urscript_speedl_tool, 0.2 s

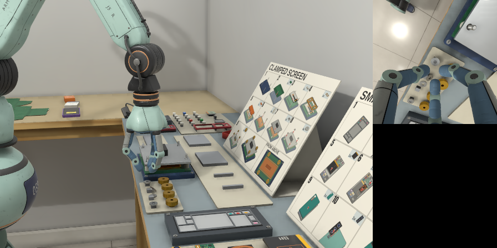R -95 351 1034, 0 100 1, 99 0 17, 18, tips 0 -18 146, 14 8 146, -14 9 146. Base. Camera 410, 0 24 97, 100 1 0

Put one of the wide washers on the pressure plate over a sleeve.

speedl(in_tool([0.016, -0.007, 0.092, 0.00, -0.02, 0.00]), a=5)
rq_move(215)
set_thumb([0.000, 0.000, 0.000])
set_index([0.000, 0.000, 0.000])
set_middle([0.000, 0.000, 0.000])
set_base([0.000, 0.000, 0.00])
